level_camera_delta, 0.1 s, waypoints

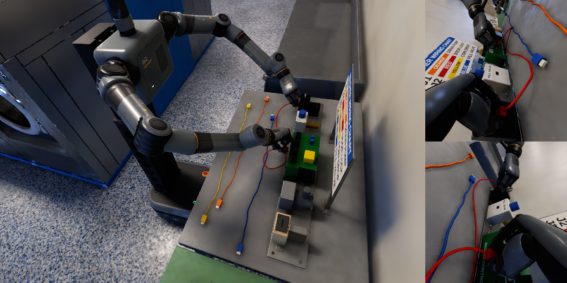R 203 786 635, 46 88 -15, 58 -17 80, 4, tips 15 31 123, 24 56 124, 6 45 64, -14 43 56. L 308 784 908, 52 82 -22, 8 21 97, 2, tips 13 -33 123, 25 -58 124, 6 -45 63, -14 -42 56. Camera 844, -9 74 66, 99 13 0

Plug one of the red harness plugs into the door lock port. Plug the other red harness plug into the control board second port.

R511500496496499501496t507534485i497471483m500500500r500500500 L500502500499501501498t510467485i497529484m500500500r500501502
